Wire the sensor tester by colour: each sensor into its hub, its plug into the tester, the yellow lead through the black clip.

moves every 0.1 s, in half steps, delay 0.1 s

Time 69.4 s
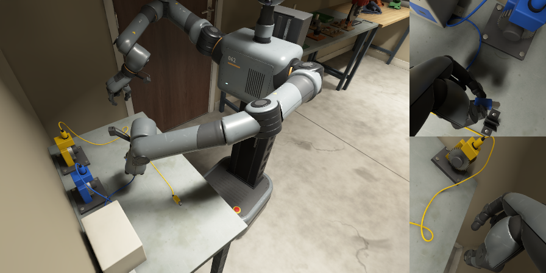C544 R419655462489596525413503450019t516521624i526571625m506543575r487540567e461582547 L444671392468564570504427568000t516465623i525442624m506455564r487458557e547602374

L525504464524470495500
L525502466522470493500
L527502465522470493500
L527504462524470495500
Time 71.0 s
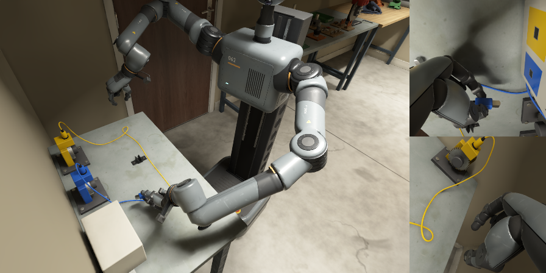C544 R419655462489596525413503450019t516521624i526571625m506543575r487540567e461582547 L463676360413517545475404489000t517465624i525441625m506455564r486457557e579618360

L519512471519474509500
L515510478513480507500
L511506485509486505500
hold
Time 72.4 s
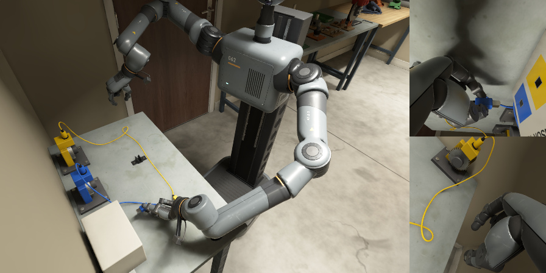C544 R419655462488596525413503450019t516521624i526571625m506543575r487540567e461582547 L463679351405506529483407466000t517465624i525441625m506455564r486457557e584626361

L494502497
hold
hold
hold
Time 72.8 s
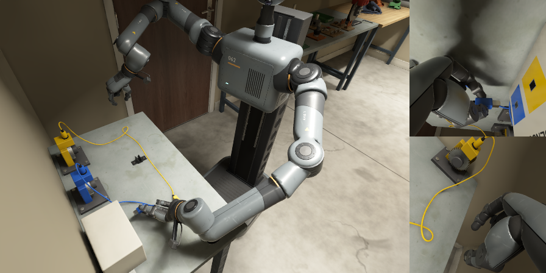C544 R419655462488596525413503450019t516521624i526571625m506543575r487540567e461582547 L462680350405506530483409463000t517465624i525441625m506455564r486457557e581627362

L499500499500498500500t504482493i498519492
L496502496499496501500
L493502493
L491500492
L491498492
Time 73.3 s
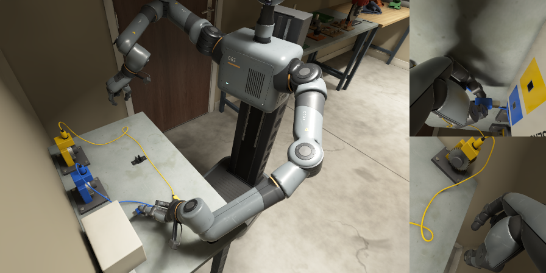C544 R419655462488596525413503450019t516521624i526571625m506543575r487540567e461582547 L461680350404506528484408463000t517465623i525441625m506455564r486457557e580627362

L491500492
L491500495
L491498492
L491498492
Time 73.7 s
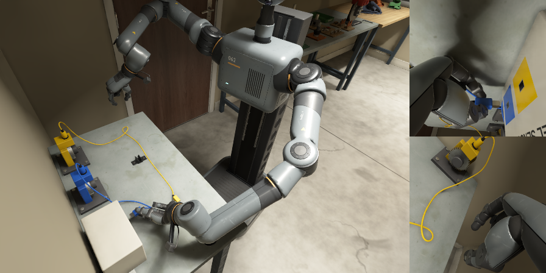C544 R419655462488596525413503450019t516521624i526571625m506543575r487540567e461582547 L459680348404506528484408463000t517465623i525442625m506455564r486457557e578628363

L490500493
L491500495
L493498493
L491500492
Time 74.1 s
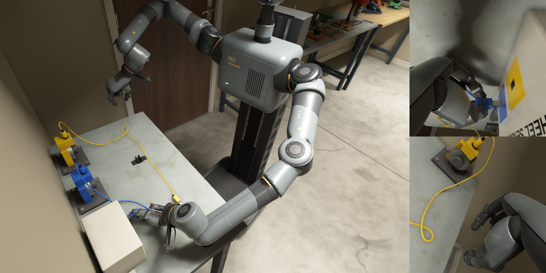C544 R419655462488596525413503450019t516521624i526571625m506543575r487540567e461582547 L457680347404506528484408463000t517465623i525442625m506455564r486457557e574628364

L491500492
L491500492
L490498491
L487498491t503482493
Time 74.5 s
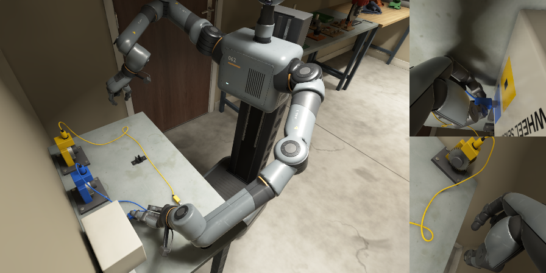C544 R419654462488596525413502450019t516521624i526571625m506543575r487540567e461582547 L456680345404506528483408463000t516464623i525441625m506455564r486457557e571629365

L487498491
L485496489
L485496489
L487496491499498501500
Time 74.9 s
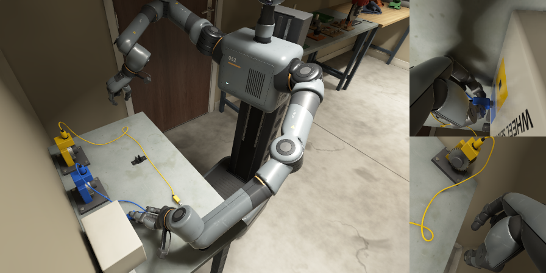C544 R419654462488596525413502450019t516521624i526571625m506543575r487540567e461582547 L454680344404506529483409463000t513462622i525441625m506455564r486457557e568629367

L499500501500498500500
hold
hold
hold
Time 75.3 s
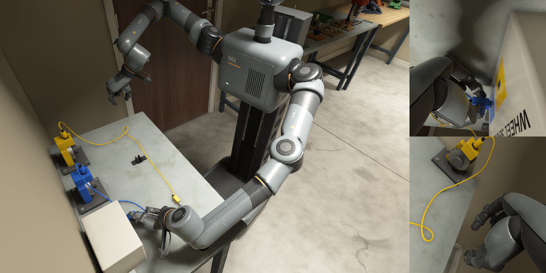C544 R419655462488596525413503450019t516521624i526571625m506543575r487540567e461582547 L454680344404506528483409463000t513462622i525441625m506455564r486457557e569629366

hold
hold
L497496500499500501500t503490497i499512495
Lt501498500i500502500
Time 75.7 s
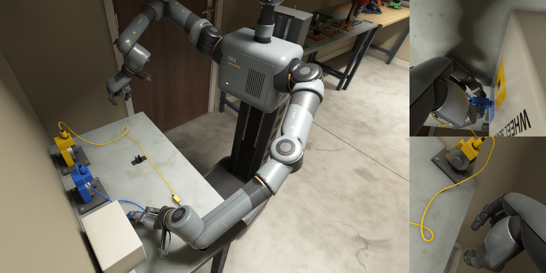C544 R419655462488596525413502450019t516521624i526571625m506543575r487540567e461582547 L454680344404506528483409463000t513462622i525441625m506455564r486457557e569629366

Lt500501500i500499500
L496498502t500502500i500499500
Lt500502500i500499500
L500498500t500503500i500498500
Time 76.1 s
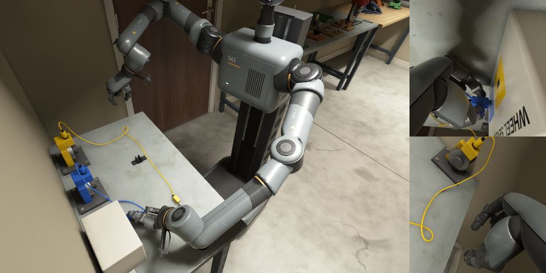C544 R419655462488596525413503450019t516521624i526571625m506543575r487540567e461582547 L454680344404506528484408463001t512464622i525438625m506455564r486457557e569629366

Lt500504500i500497499
R501500499 Li500497499
hold
Lt501502500i500500501m500501503r500501502
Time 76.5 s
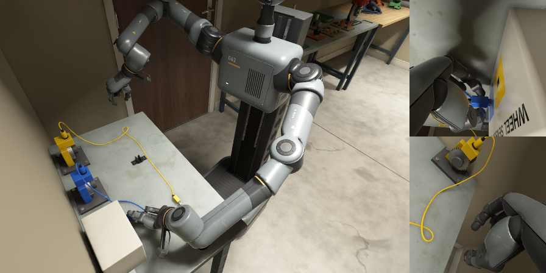C544 R419655462488596525413503450019t516521624i526571625m506543575r487540567e461582547 L454680344404506528484408463006t512468622i525435625m506455564r486457557e569629366

L501502501499498499500t503502501i500501500m500501507r500502506
L503500503498492496500t504503501i500501500m500502507r500503507
L506500508497484492500m500500506r500502506
L509498514494474489500t502502501m500500505r500500504
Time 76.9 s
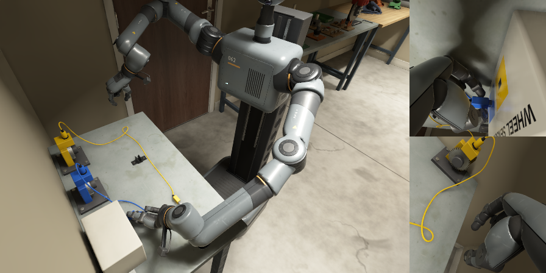C544 R419655462489596525413503450019t516521624i526571625m506543575r487540567e461582547 L454680344403508524483408464007t515470623i525436625m506457570r487460563e571628365

L511496515492470488500m500499504r500500503
L511496518492468485500m500499504
R500498503 L509496519492468485500
L508496518492468485500m500500501
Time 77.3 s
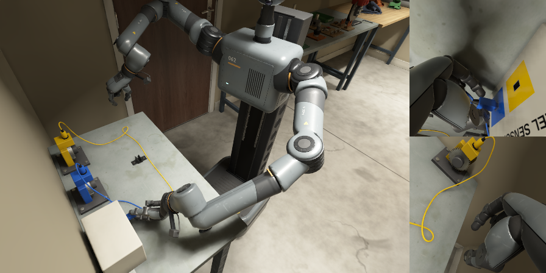C544 R419655462488596525413503450019t516521624i526571625m506543575r487540567e461582547 L456680347402519501482408465010t517472624i525436625m506456576r487460566e578620361

L508496515494470486500m500500499
L506498511495476487500
L505500507497486492500
L503498503498494496500
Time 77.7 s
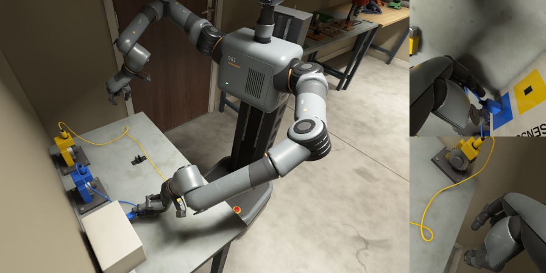C544 R419654462488596525413503450019t516521624i526571625m506543575r487540567e461582548 L458680349406527481480408466010t517472624i525436625m506456575r487460566e575606359

hold
hold
R500500500
hold
hold
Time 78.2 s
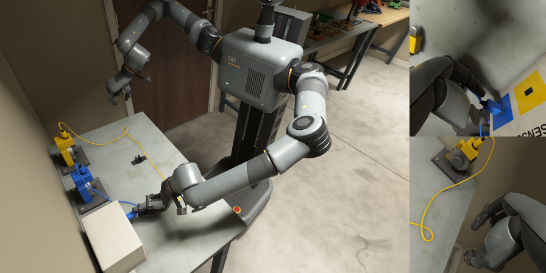C544 R419655462488596525413503450019t516521624i526571625m506543575r487540567e461582548 L458680349406528480480408466010t517472624i525436625m506456575r487460566e574603360

L504502501501498499500
L507502501t500498500i500501500
L507500501501498499500t500495500i499504500
Lt500495500
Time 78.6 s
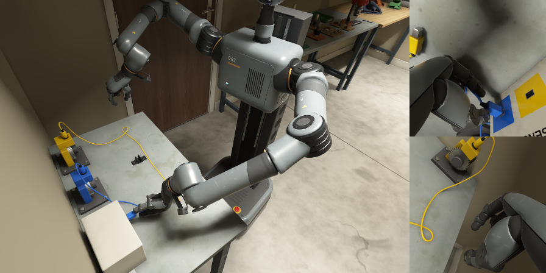C544 R419655462488596525413503450019t516521624i526571625m506543575r487540567e461582547 L459680349407529479479409465009t517471624i525436625m506456575r487460566e574603360

Lt500495500i499505500
Lt500495500i499505500
Lt500495500i499506500
Lt500495500i499506500
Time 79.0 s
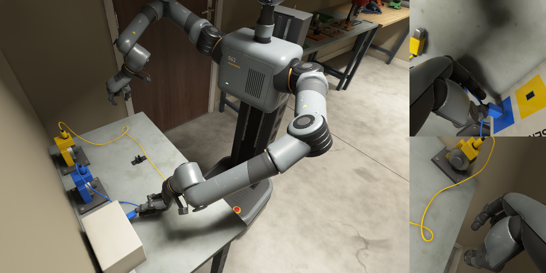C544 R419655462488596525413503450019t516521624i526571625m506543575r487540567e461582547 L459680349407529479479409465000t517465624i525441625m506456575r487460566e575602360

Lt500497500i499507500
Lt500500499i499508499
Li499509498
Lt501495499i500506498
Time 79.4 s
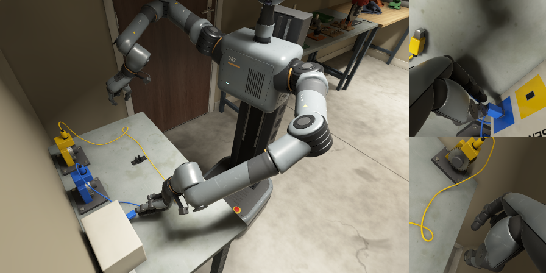C544 R419655462488596525413503450019t516521624i526571625m506543575r487540567e461582547 L459680349407529479479409465000t516464624i524446626m506456575r487460566e575602360

L497500497t501490498i499509497m500500498r500500499
L497498494m500500497r500500497
L494498492m500500497
L491500489t501494499i500505498m500500497r500500497
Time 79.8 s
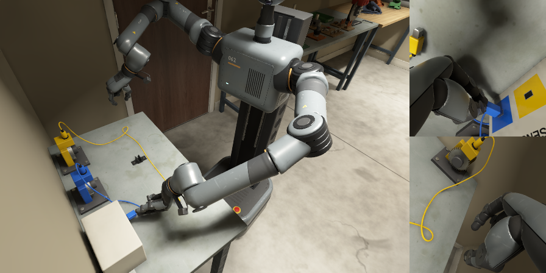C544 R419654462488596525413502450019t516521624i526571625m506543575r487540567e461582547 L459680349407529479479409465000t516459623i524452624m506456573r487460565e574603360

L490498488i500506498m500500497
L485494486t502494498i499507497m500500497r500499498
L480494484t502496499i499505498
L477494481m500501500
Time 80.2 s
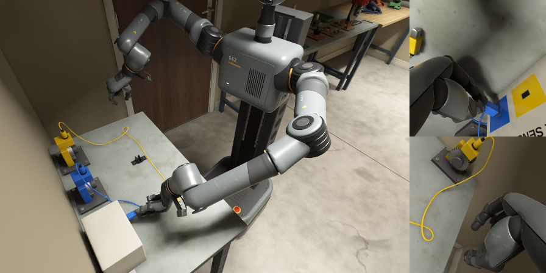C544 R420654462488596525413502450019t516521624i526571625m506543575r487540567e461582547 L459680348407530479478409464000t515457623i524449625m506456569r487459562e574604360

L477494484t503491497i499512495m500500499
L477496487499500504500t503491497i499514495m500500498r500499498
L477496487t503490497i499515494m500500497
Lm500500497r500500497
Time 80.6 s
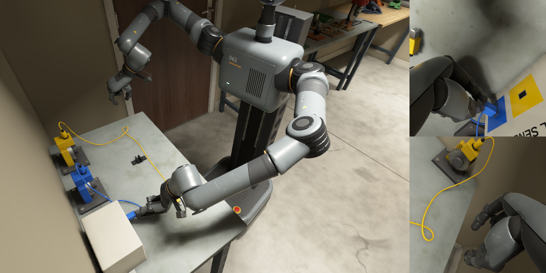C544 R420654462488596525413502450019t516521624i526571625m506543575r487540567e461582547 L459680347407531480478409464000t515456622i524448625m506456568r487458560e573604360

L477496490t503497499i499508497r500500498
Lt503498500i499506498m500500501r500500501
L481498494t503497499m500500503r500500503
Lt503495499i499508497r500500502
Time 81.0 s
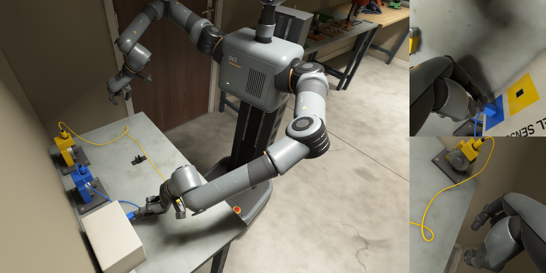C544 R420654462488596525413502450019t516521624i526571625m506543575r487540567e461582547 L458680346407530479478409464000t514456623i524449625m506456566r487458559e573605360

L477498495t503500500i500503499m500500503r500501502
L473498494t503499500i500504499m500500503r500501503
L472498496t503498499i500505498m500500503
Lt503497499i500506498
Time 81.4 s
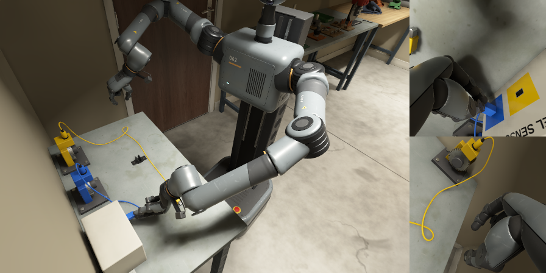C544 R420654462488596525413502450019t516521624i526571625m506543575r487540567e461582547 L458679346407530479478409464000t514457623i524449625m506456570r487459563e573605360

Lt503498499i500505498
Lt503495499i499506498
Lt503494498i499507497m500500499r500500499
Lt503493498i499508497m500500498r500500498
Lt503495499i499506498
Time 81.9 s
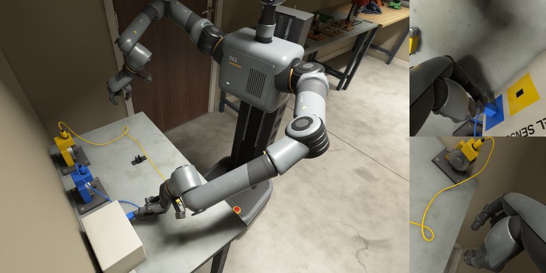C544 R420654462488596525413502450019t516521624i526571625m506543575r487540567e461582547 L458680346407530479478409464000t514457623i524449625m506456571r487459563e573605360

L469500496t504488496i499514494m500500497r500500497
L463500496t503492498i499510496m500500497
L463500496t503498499i500504498m500500499r500499499
Lt504496499i500506498m500500501r500499501
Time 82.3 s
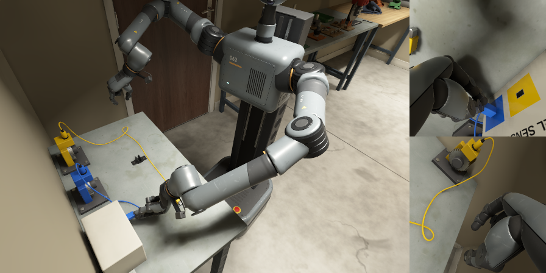C544 R420654462488596525413502450019t516521624i526571625m506543575r487540567e461582547 L458680346407531479478409464000t514456623i524450625m506456568r487459560e573605360

L463500496t504492498i499510496m500500501
R490508499 Lt505488496i499513494m500500498r500499499
L463498496t504496499i500506498r500500498
R490506499 Lm500500499r500500499
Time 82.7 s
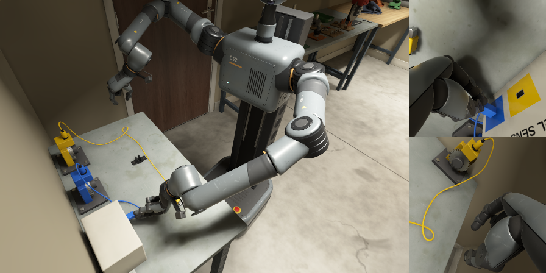C544 R420654462488596525414502450019t516521624i526571625m506543575r487540567e461582547 L458680346407531479478409464000t513455623i524451625m506456567r487458560e572605360

L463498496t504493498i499509496r500500499
L479500505t504499500i500503499m500500502r500500501
L498502514m500500503r500501502
L502504515t503502500i500500499m500500503r500501503
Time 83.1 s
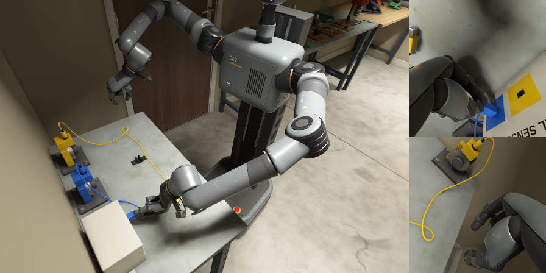C544 R420654462488596525413502450019t516521624i526571625m506543575r487540567e461582547 L458680347407530479479409465000t514456623i524450625m506456568r487458560e573604360

L503504511t503508500i501494500m500500504r500501504
R504498498 L503502506t501512500i502486500m500500505r500501505
R501500496 L503502503t500513501i501485501
R498500496 L504504501i502484501m500500503
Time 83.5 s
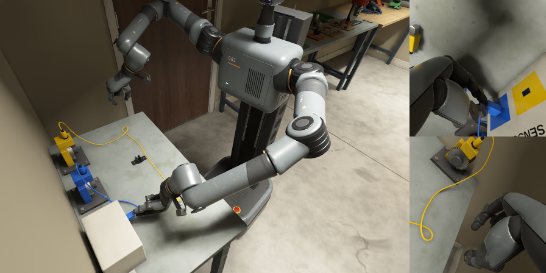C544 R419654462489596525413503450019t516521624i526571625m506543575r487540567e461582548 L458680348406529479480409465000t517466623i524446623m506456573r487460565e574603360

R500500497 Lt500504500i501486502r500500501
R501500499 Li501489501
Li500499501
L507498498i500504500
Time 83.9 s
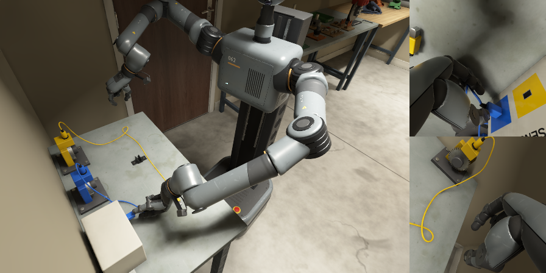C544 R419655462489596525413503450019t516521624i526571625m506543575r487540567e461582547 L459680348407529479479409465012t517472624i526430625m506456575r487460567e574604360

R500500503 L514496494
L525492488
L538484486
L556474483499502499500i500501500
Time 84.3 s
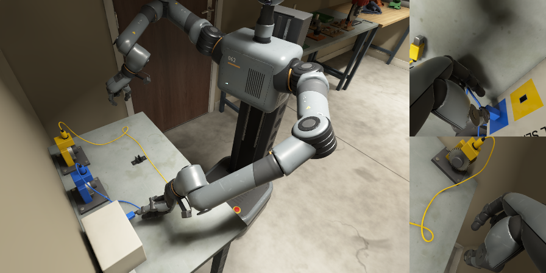C544 R419655462489596525413503450019t516521624i526571625m506543575r487540567e461582547 L463679347407529479480409465010t517472623i525435625m506456575r487460567e578603359

L569464482496506499500
R500498503 L577462478491514498500
L585462475486520498500
L591466472483524498500e589480506
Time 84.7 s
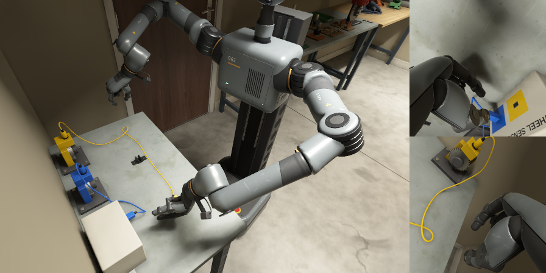C544 R419654462489596525413503450019t516521624i526571625m506543575r487540567e461582547 L478672342406529484476407471010t517472623i525435625m506456575r487460567e592598357

L592466471481528497500
R500500500 L592466471481530497500
L592468471481530497500
L594468469480528495500
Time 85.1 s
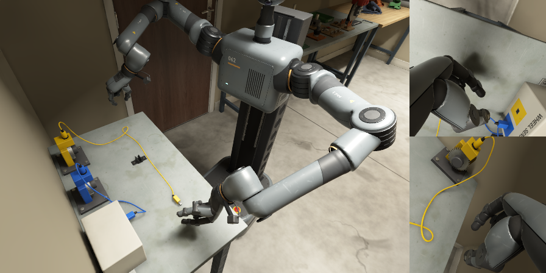C544 R419654462489596525413503450019t516521624i526571625m506543575r487540567e461582547 L497665336405530499471405489010t517472623i525436625m506456575r487460567e611594359

L594468469479528497500
L591468469480530498500
L592468471481530497500
L591466469480530495500
